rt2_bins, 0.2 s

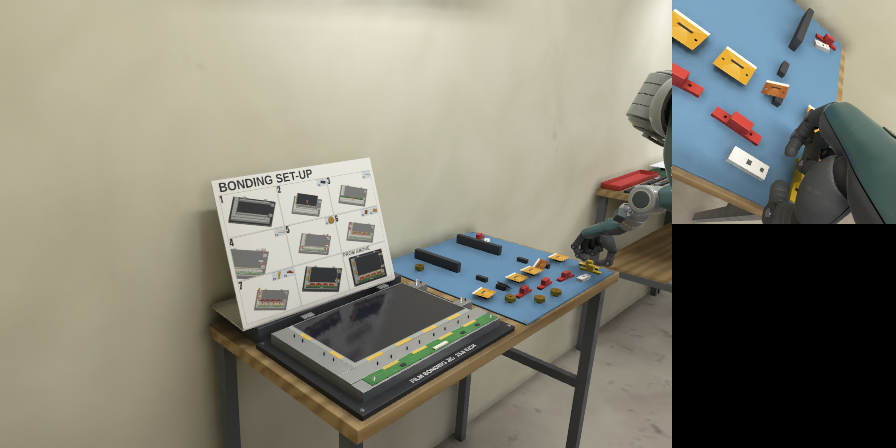R -45 -507 38, 1 0 -100, 59 -81 0, 14, tips 17 26 107, 17 68 108, 6 43 75, -10 40 66, -21 39 60. Base. Camera 693 796 565, -5 -95 -30, -100 5 1

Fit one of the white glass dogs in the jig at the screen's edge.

0 128 128 127 128 129 128 216 128 128 128 128 128 128 128 128 128 128 128 128 128 128 128 128 128 128
